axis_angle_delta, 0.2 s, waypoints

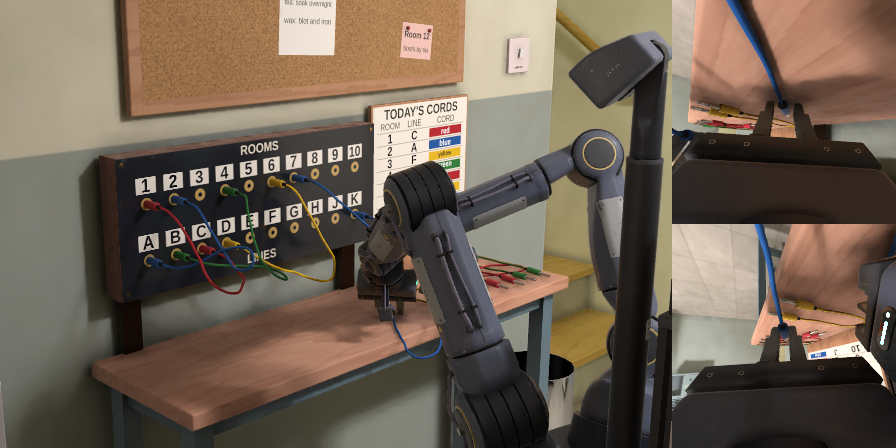R 431 -146 64, 28 -65 -71, 92 40 0, 12. L 522 -60 16, 42 -57 -71, 80 60 0, 28. Base. Camera -694 1277 630, 70 -68 -24, -70 -72 0

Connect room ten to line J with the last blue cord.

right position: 0.0 0.0 0.0; gripper: 0.0
left position: 0.1 0.0 0.0; gripper: 0.0
